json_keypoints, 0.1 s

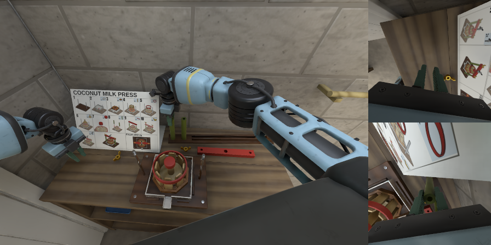R 631 -96 141, 0 0 -100, 86 -50 0, 25. L 563 308 109, 0 1 -100, 73 -68 -1, 18. Base. Head -16 45. Camera 145 -22 617, 68 -19 -71, -27 -96 0
{"right": {"points": [630.6, -95.7, 261.0, 611.7, -84.5, 140.9, 650.6, -107.0, 141.1]}, "left": {"points": [563.1, 307.0, 229.5, 577.0, 295.0, 109.4, 548.8, 321.0, 109.6]}, "base": [0.0, 0.0, 0.000], "head": [-0.278, 0.785]}

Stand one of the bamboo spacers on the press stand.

{"right": {"points": [630.6, -95.7, 264.6, 622.5, -90.8, 144.5, 639.9, -100.8, 144.6]}, "left": {"points": [563.1, 307.0, 229.6, 577.0, 294.9, 109.4, 548.8, 321.0, 109.7]}}
